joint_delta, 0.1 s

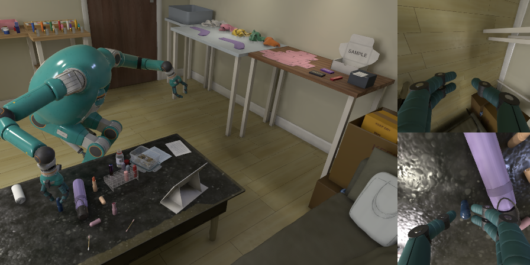R joints -21 54 50 102 77 -80 -31, 206 -640 484, 1 3 -100, 99 16 2, 27, tips 0 -23 145, 12 22 146, -12 21 146. L joints 42 73 3 120 -134 87 74, 560 414 575, 47 19 -86, 67 56 48, 27, tips 0 23 145, 12 -21 146, -12 -21 146. Torso joints 159. Base. Camera 895 -1522 1438, -9 85 -51, 99 14 6

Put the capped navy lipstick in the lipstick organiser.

R503499495498497503500500t500501500i500500500m500500500 L500500500500500500500501t500501499i500500500m500500500 B500500500
